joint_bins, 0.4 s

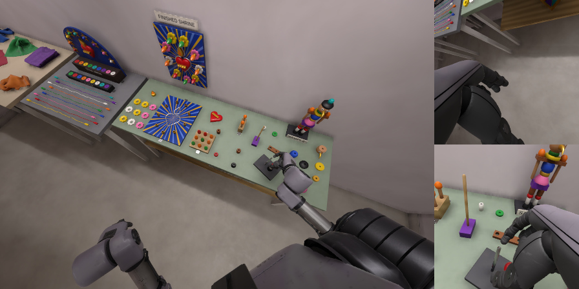R joints -43 22 131 -19 -65 99, 275 -392 170, 32 18 -93, 38 -92 -5, 27, tips 15 17 124, 23 75 126, 5 43 74, -11 41 66, -27 38 59. L joints -15 3 139 -10 -108 -12, 276 328 225, -34 28 -90, -93 1 36, 96, tips 15 12 123, 26 -105 124, 5 -106 125, -16 -106 122, -40 -102 103. Torso joints 577. Base. Head -28 66. Camera 212 -28 887, 36 -19 -91, -47 -88 0

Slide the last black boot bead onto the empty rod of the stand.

156 88 129 148 136 33 72 128 128 128 128 128 128 128 128 128 128 128 128 128 128 129 128 127 128 127 128 127 255 128 128 128 128 128 128 128 128 128 128 128 128 128 128 128 128 128 128 128 128 128
